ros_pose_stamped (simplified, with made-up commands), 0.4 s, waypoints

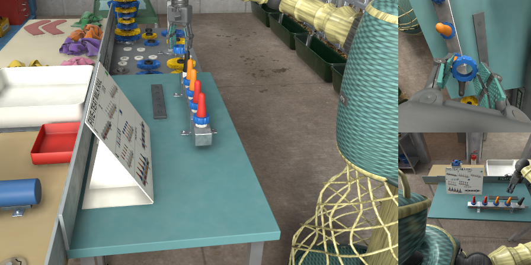R 694 -446 248, 0 0 -100, 93 -38 0, 54. Base. Camera 639 1053 717, -1 -87 -50, -100 1 2
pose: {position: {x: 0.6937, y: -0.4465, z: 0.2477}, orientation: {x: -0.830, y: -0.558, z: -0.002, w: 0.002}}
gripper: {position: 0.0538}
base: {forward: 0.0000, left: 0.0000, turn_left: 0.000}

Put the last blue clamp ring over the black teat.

pose: {position: {x: 0.6691, y: -0.5758, z: 0.2254}, orientation: {x: -0.784, y: -0.621, z: 0.000, w: 0.001}}
gripper: {position: 0.0481}
